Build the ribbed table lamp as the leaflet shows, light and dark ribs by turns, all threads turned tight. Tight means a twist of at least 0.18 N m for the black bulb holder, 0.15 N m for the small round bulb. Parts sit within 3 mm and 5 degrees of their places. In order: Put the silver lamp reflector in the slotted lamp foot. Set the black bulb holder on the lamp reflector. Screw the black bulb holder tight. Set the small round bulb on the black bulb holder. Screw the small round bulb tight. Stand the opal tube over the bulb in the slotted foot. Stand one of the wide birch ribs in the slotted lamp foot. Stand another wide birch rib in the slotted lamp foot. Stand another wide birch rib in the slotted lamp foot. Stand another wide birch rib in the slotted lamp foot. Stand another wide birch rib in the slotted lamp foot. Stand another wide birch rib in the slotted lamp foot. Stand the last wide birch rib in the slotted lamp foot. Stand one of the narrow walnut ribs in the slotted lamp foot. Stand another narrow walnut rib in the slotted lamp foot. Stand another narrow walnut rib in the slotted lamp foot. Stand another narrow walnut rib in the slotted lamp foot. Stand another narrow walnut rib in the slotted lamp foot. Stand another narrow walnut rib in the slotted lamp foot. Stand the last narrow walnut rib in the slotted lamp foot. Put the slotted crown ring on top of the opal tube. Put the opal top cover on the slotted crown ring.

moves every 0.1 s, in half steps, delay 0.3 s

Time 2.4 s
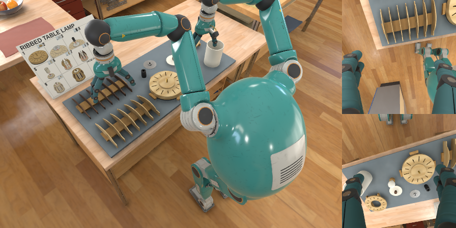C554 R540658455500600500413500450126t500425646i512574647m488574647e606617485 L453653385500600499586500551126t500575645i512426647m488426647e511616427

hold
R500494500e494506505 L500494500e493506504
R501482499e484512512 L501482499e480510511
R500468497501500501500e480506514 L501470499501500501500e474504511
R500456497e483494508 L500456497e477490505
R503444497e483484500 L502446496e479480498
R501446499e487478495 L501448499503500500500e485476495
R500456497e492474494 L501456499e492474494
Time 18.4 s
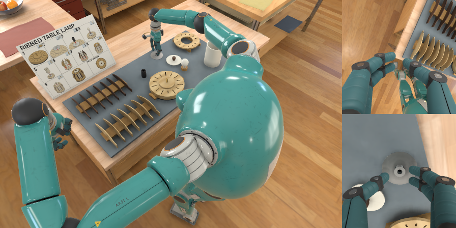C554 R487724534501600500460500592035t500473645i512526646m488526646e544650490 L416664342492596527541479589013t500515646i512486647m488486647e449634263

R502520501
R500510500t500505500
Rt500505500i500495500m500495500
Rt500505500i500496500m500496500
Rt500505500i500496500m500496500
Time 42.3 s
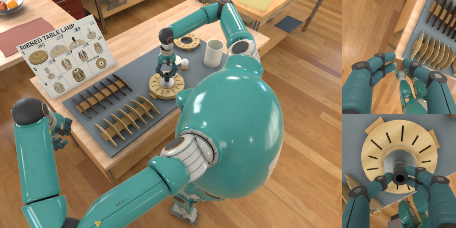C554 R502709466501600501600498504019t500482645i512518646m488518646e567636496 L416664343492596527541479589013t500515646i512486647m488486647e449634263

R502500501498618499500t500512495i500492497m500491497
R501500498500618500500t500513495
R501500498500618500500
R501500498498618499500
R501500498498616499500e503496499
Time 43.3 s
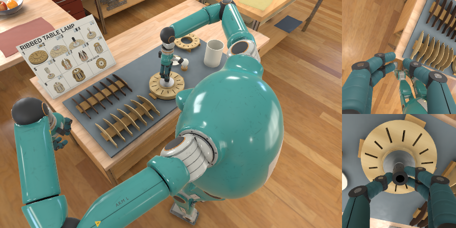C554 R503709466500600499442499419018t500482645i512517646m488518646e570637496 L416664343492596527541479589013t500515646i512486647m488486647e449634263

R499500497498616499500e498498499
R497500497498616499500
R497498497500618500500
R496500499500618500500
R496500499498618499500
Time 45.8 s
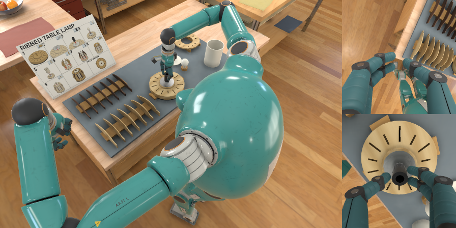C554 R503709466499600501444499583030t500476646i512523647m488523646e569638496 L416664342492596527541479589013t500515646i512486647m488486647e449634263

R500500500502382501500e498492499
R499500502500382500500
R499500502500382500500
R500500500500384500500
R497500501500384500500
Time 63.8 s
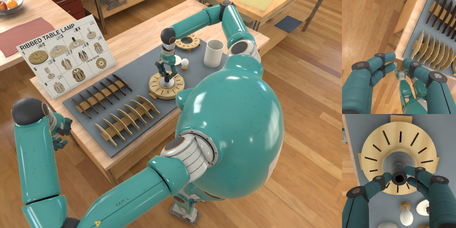C554 R503709466499600500424499565031t500475646i512521646m488525647e570638496 L416664343492596527541479589013t500515646i512486647m488486647e449634263

hold
R504462506500496500500t500493500i500507500m500508500
R512430515501486498500t500492500i500508500
R534442545503458499500
R556472573501430496500
R562496588501416498500
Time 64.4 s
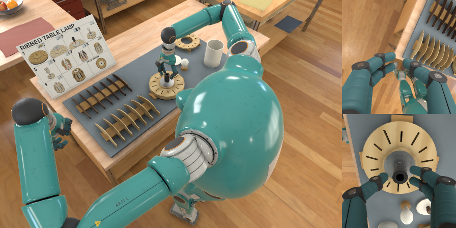C554 R503703467499600500422499563043t500469646i512530647m488530647e572634496 L416664343492596527541479589013t500515646i512486647m488486647e449634263

R558512591500412500500m500501500
R557518588500412500500
R558516586500412500500
R555522577502420501500
R542540558502438501500
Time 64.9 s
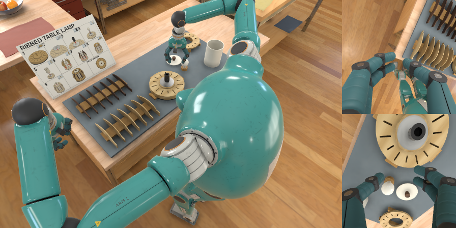C554 R518699487500600500400500498053t500464646i512535646m488534647e592625494 L416664343492596527541479589013t500515646i512486647m488486647e449634263

R527544538502460501500
R511524518502482501500
hold
hold
hold
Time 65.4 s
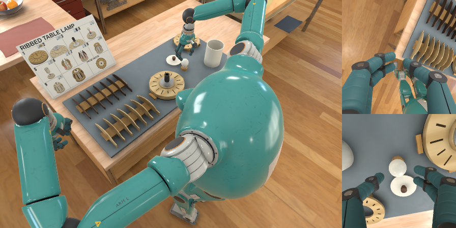C554 R530708504500600500417500444054t500464646i512535646m488535647e598624491 L416664343492596527541479589013t500515646i512486647m488486647e449634263

hold
R498518499501500498500
R498538499e487512506
R500546500
R498540499t500505500i500496500m500496500
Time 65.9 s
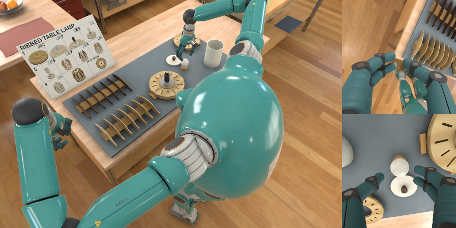C554 R530708504500600501417500444054t500464646i512535646m488535647e598625492 L416664342492596527541479589013t500515646i512486647m488486647e449634263

R500528500501500498500i500495500m500495500
R500514500t500505500m500495500
Rt500506500i500495500m500495500
Rt500506500i500495500m500495500
Rt500506500i500495500m500495500
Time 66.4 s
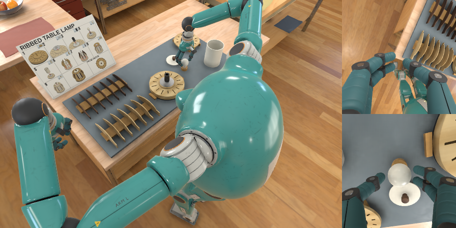C554 R529718503501600501417501444047t500468646i512532647m488532647e595629493 L416664342491596527541479589013t500515646i512486647m488486647e449634263

Rt500501500i500495500m500499500
Rt500504498i500498499m500497499
Rt500509497i500495498m500494498
R500494500t500513496i500493498m500491498
R498460499500496500500i500492498
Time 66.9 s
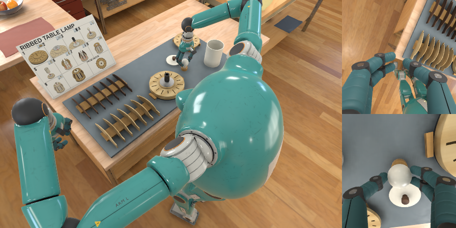C554 R529718503501600501417502444039t500471646i512527647m488528647e595629493 L416664342492596527541479589013t500515646i512486647m488486647e449634263

R494428494500486500500
R482428473498452499500m500491498
R469444454494416498500
R463456448496400499500
R463464448498398499500
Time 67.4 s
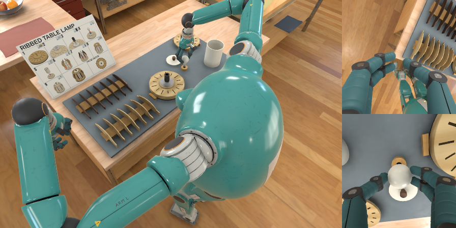C554 R528708502501600501423502436037t500473645i512527646m488527647e596624492 L416664342492596527541479589013t500515646i512486647m488486647e449634263

R463466448497400501500
R461462447497400501500e468502508
R459456446499398504500e462498506
R458454448501398504500e460500506
R462458450501398503500
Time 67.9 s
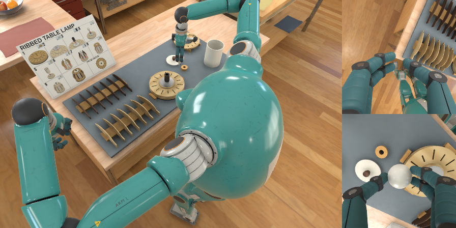C554 R518697488502600499506499400037t500473645i512527646m488527647e589626494 L416664343492596527541479589013t500515646i512486647m488486647e449634263

R464466448501398503500
R465482446500400500500
R466498451501404498500
R474526464501428498500
R485542476500454500500
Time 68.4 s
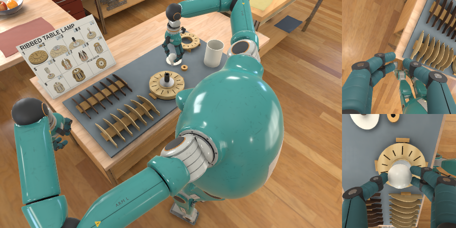C554 R506686472500600500591500458037t500473645i512527646m488527647e576628496 L416664342492596527541479589013t500515646i512486647m488486647e449634263

R494532487500478500500
hold
hold
hold
R501504503
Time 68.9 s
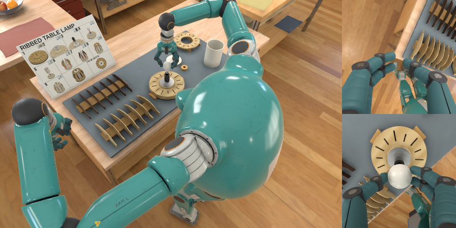C554 R502692466501600501600499497037t500473645i512527646m488527647e568633496 L416664343492596527541479589013t500515646i512486647m488486647e449634263

R501510503
R499514502
R500514500
R500514500
R500514500499508502500e502498501
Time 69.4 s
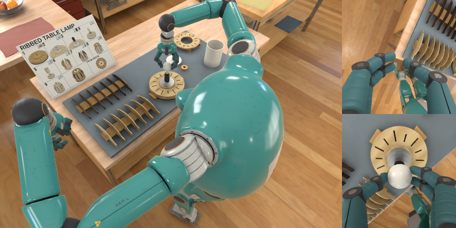C554 R502694466501600501600499496037t500473645i512527646m488527647e569634496 L416664342492596527541479589013t500515646i512486647m488486647e449634263

R500508500499546502500
R499502502500588500500
R499502502501608498500
R499502502499612497500
R499502502498610499500
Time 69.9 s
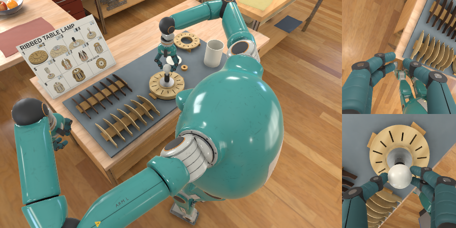C554 R502696466501600500593500462037t500473645i512527646m488527647e569634496 L416664342492596527541479589013t500515646i512486647m488486647e449634263

R499502502500610500500e503496499
R499502502500612500500
R497502501500612500500
R497502501498610499500
R497502501498610499500
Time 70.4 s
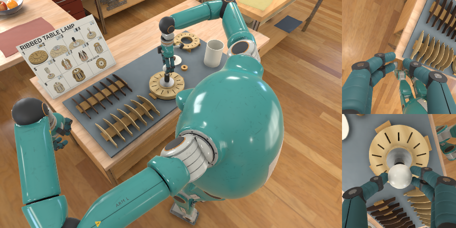C554 R502696466501600500512500401037t500473645i512527646m488527647e570634496 L416663342491596527541479589013t500515646i512486647m488486647e449634263

R497502501500612500500e502494501
R497502501500612500500
R497502503500610500500
R497502503498610499500
R497502503500612500500
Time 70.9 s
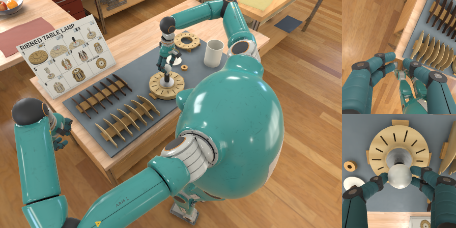C554 R503697466500600499420500440037t500473645i512527646m488527647e570634496 L416664342492596527541479589013t500515646i512486647m488486647e449634263

R497502503500612500500
R497502503500610500500e502494501
R499502504500610500500
R499502504500612500500
R499502504500612500500
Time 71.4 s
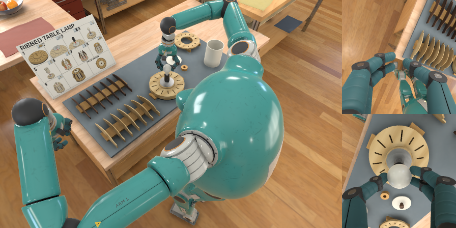C554 R503697466499600499408500540037t500472645i512526646m488526646e570633496 L416664342492596527541479589013t500515646i512486647m488486647e449634263

R499502502500610500500
R499502502500610500500
R499502502500612500500e496496499
R499502502501612498500
R499502502499610497500
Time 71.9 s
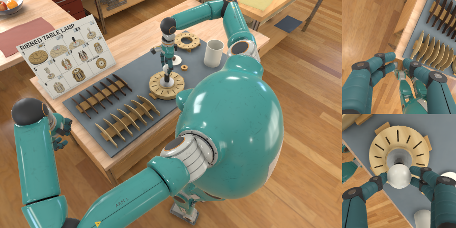C554 R503697466499600500490500599037t500472645i512526646m488526646e570634496 L416664342492596527541479589013t500515646i512486647m488486647e449634263

R499502502500602500500
R499502502500564500500
R499502502500522500500
R499502502500504500500
hold
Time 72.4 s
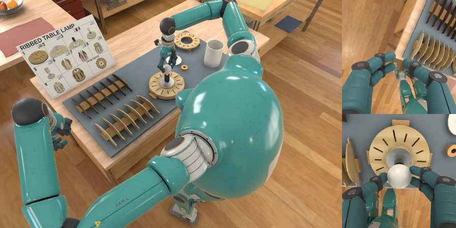C554 R502697466500600501573500568037t500472645i512526646m488526646e570634496 L416664342492596527541479589013t500515646i512486647m488486647e449634263

Rt500509498i500495499m500494498
R499502502500498500500t500503500i500498500m500498500
Rt500499500i500501500m500501500
R499502502500496500500t500498500i500502500m500502500
R499502502500488500500t500497500i500503500m500503500
R500502500500452500500t500496500i500505500m500504500
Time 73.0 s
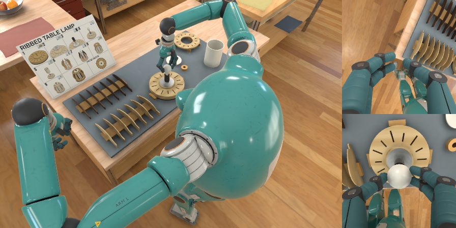C554 R502697466500600501573500568038t500472646i512527646m488527646e570634496 L416664342492596527541479589013t500515646i512486647m488486647e449634263

R500500500502412501500t500495500m500505500
R501500498502394501500i500504500e500494500
R501500498500392500500t500498500
R500498500500392500500
R500498500499390502500
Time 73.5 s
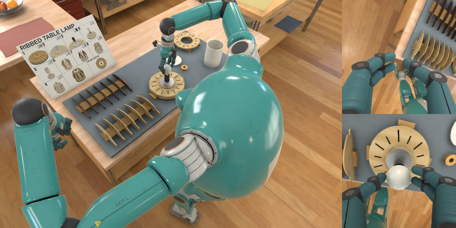C554 R502697466499600501534499594048t500466646i512532646m488532646e570634496 L416664343492596527541479589013t500515646i512486647m488486647e449634263

R500500500499390502500
R500500500502392501500
R500500500502392501500e498496499
R500500500500390500500
R500500500500390500500
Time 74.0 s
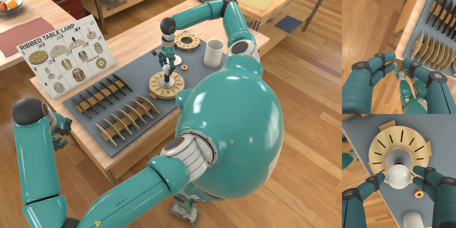C554 R502697466499600500429499570051t500465646i512533646m488533646e570634496 L416664342492596527541479589013t500515646i512486647m488486647e449634263

R500500500500392500500
R500500500500392500500
R500500500499390502500
R500500500501390503500e500494500
R499498502502392501500
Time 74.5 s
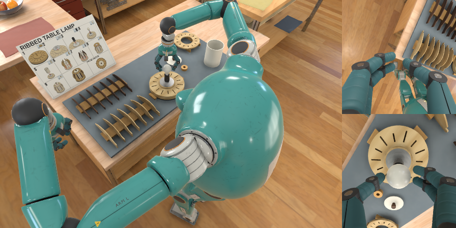C554 R502697466500600499401500484051t500465646i512533646m488533646e570634496 L416664342492596527541479589013t500515646i512486647m488486647e449634263

R500498500500392500500
R500500500500392500500
R500500500502390501500
R498500499501390503500
R498500499499392502500e498496499
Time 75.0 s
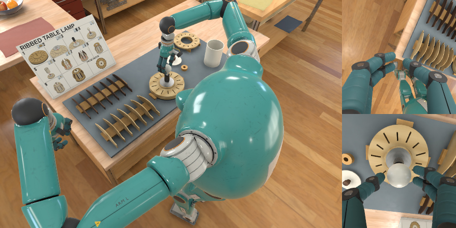C554 R502697466501600499474499403051t500465646i512533646m488533646e570634497 L416664342492596527541479589013t500515646i512486647m488486647e449634263

R500500500500392500500
R500500500502390501500
R500500500502390501500
R500500500500392500500
R500500500500392500500
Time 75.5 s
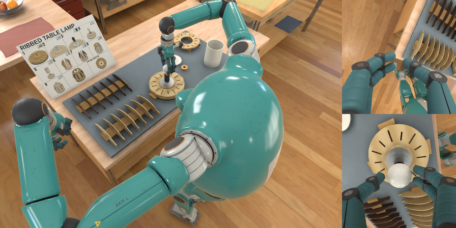C554 R502697466501600500563499422051t500465646i512533646m488533646e569634497 L416664342492596527541479589013t500515646i512486647m488486647e449634263

R500500500500392500500e500496500
R501500498500398500500t500504500i500496500m500496500
R500500500501440503500t500505500m500495500
Rt500505500i500496500
R500500500500500500500t500505500i500496500m500495500
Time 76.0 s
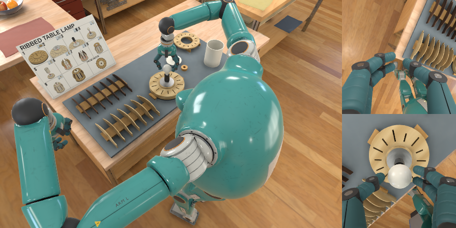C554 R502697466501600501599499514051t500465646i512533646m488533646e569634496 L416664342492596527541479589013t500515646i512486647m488486647e449634263

Rt500505500i500496500m500495500
Rt500505500i500496500m500495500
Rt500500499i500496500m500501500
R500500500500508500500t500504499i500498500m500497499
R500500500500550500500t500509497i500495499m500494498
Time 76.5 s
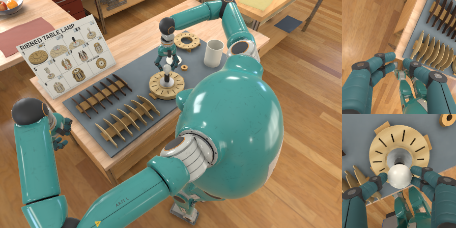C554 R502697466501600501595499530039t500472646i512528646m488528647e569634496 L416664342492596527541479589013t500515646i512486647m488486647e449634263

R500500500500594500500t500511497i500494498m500491498
R500502500498614499500t500508498i500495499m500493499
R500502500498618499500i500494499m500493499e500496500
R500500500499618497500t500509498m500492499
R500500500499616497500t500510497i500493498m500491498
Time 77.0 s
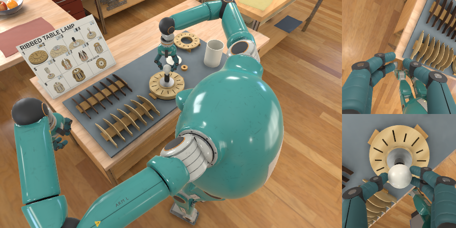C554 R502697466501600500592499460037t500473645i512527646m488527646e569635497 L416664343492596527541479589013t500515646i512486647m488486647e449634263

R500502500500616500500t500511497i500492498
R500502500500618500500
R498500499500618500500
R498500499498618499500e503494499
R498502499498618499500
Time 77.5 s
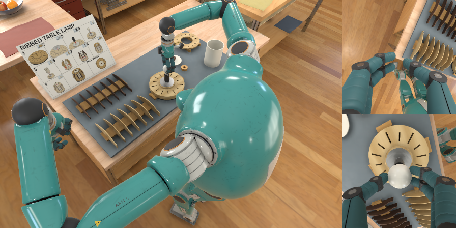C554 R503697466501600499516499401036t500473645i512526646m488527647e570635497 L416664342492596527541479589013t500515646i512486647m488486647e449634263

R498502499500618500500
R498502499500618500500
R498502499498616499500
R498502499498616499500e500494500
R498502499500618500500
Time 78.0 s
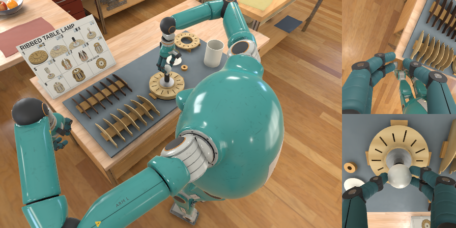C554 R503697466500600499418499443036t500473645i512526646m488526646e570634496 L416664342492596527541479589013t500515646i512486647m488486647e449634263

R497502501500618500500
R497502501498618499500
R497502501498618499500
R497502501501618498500
R497502501501616498500e496496501
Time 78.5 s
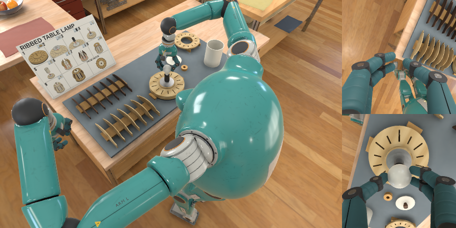C554 R503697466499600500419499559036t500473645i512526646m488526646e571634497 L416664342492596527541479589013t500515646i512486647m488486647e449634263

R497502501500618500500
R499502502500618500500
R499502502500618500500
R497502501498618499500
R499502502498610499500t500508498i500495499m500494499
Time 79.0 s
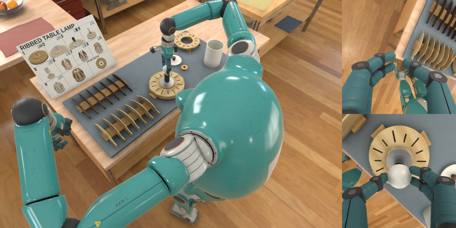C554 R502697466499600501506499600036t500473645i512526646m488526646e570634497 L416664342492596527541479589013t500515646i512486647m488486647e449634263

R500502500500566500500t500503500i500498500m500498500
Rt500499500i500501500m500501500
R500502500500500500500t500498500i500502500m500502500
R500502500500488500500t500497500i500503500m500503500
R500502500500448500500t500496500i500504500m500504500e500494500
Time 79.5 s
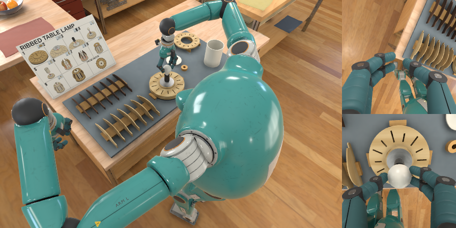C554 R502697466500600501572499569038t500472645i512527646m488528647e569634497 L416664342492596527541479589013t500515646i512486647m488486647e449634263

R500500500500406500500t500494500i500505500m500505500
R500498500500388500500t500496500
R502498501500384500500i500503500
R502500501500382500500
R500500500499382502500e504496499
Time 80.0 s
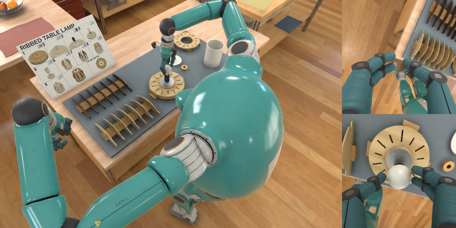C554 R502697466500600501520499598049t500466645i512532646m488532647e569634497 L416664342492596527541479589013t500515646i512486647m488486647e448634263

R500502500499384502500
R500500500502384501500
R500502500502384501500
R500500500499384502500
R501500503500384500500e503494499
